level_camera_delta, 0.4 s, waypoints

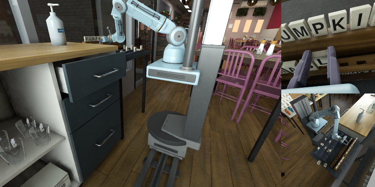R -350 78 1311, -90 21 39, 40 0 92, 31. Base. Camera 982, 1 42 91, 100 -3 0

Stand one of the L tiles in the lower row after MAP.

R501509501501502499490 B500500500
